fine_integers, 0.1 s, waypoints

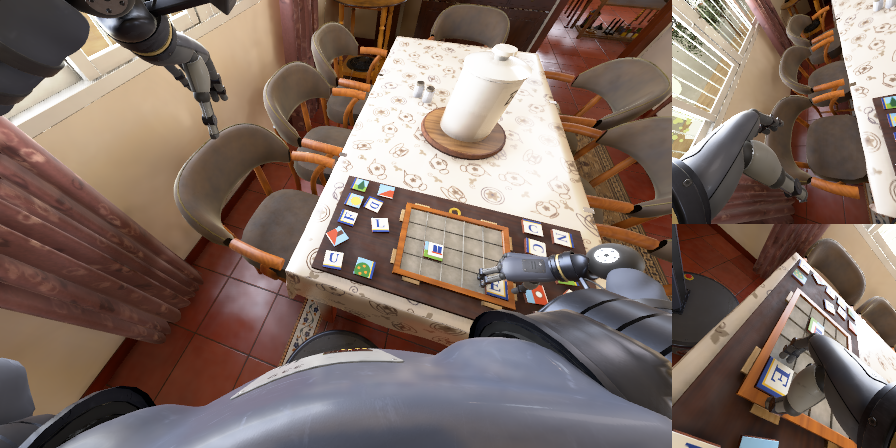R 222 -484 45, -3 -5 -100, 48 87 -6, 64, tips 16 6 125, 24 85 126, 7 85 126, -10 42 57, -22 41 52. L 539 131 420, 0 0 -100, -100 0 0, 96, tips 15 12 123, 21 -106 124, 4 -106 125, -13 -107 122, -28 -104 102. Base. Camera 118 -13 653, 53 -10 -84, -18 -98 0
22218,-48414,4537,-7840,-30247,937,6436,1572,575,12451,2399,8500,12577,672,8523,12579,-984,4214,5696,-2173,4100,5232,53897,13051,42042,22214,-22210,-9,9600,1511,1200,12309,2105,-10567,12423,400,-10622,12529,-1251,-10688,12155,-2812,-10440,10220,0,0,0

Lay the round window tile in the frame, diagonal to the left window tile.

22213,-48472,5242,-7829,-30225,876,7079,1573,327,12444,2395,8908,12565,670,8912,12573,-991,4021,6062,-2159,4006,5442,53858,13031,42060,22214,-22209,-5,9600,1511,1200,12309,2106,-10567,12423,400,-10622,12529,-1251,-10688,12155,-2812,-10440,10220,0,0,-1
